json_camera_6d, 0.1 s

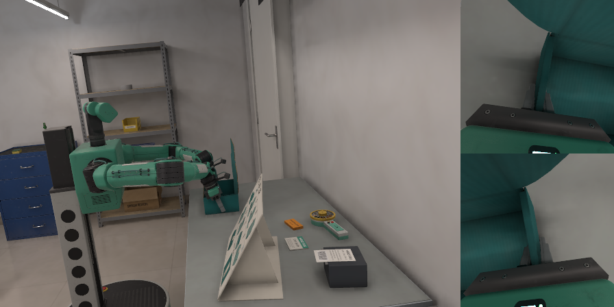R -36 265 1793, 42 89 20, 6 20 -98, 12. L -58 209 2056, 41 88 21, 7 21 -98, 10. Base. Camera 647, -9 -97 -21
{"right": {"position": [-0.036, 0.265, 1.793], "rotation": [0.907, -0.420, -0.025, 0.064, 0.196, -0.979], "gripper": 0.012}, "left": {"position": [-0.058, 0.209, 2.056], "rotation": [0.908, -0.418, -0.028, 0.065, 0.206, -0.976], "gripper": 0.010}, "base": [0.000, 0.000, 0.000]}

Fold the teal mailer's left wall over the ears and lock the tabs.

{"right": {"position": [-0.032, 0.289, 1.795], "rotation": [0.887, -0.461, -0.032, 0.061, 0.185, -0.981], "gripper": 0.030}, "left": {"position": [-0.056, 0.211, 2.056], "rotation": [0.908, -0.419, -0.028, 0.066, 0.207, -0.976], "gripper": 0.030}, "base": [0.000, 0.000, 0.000]}
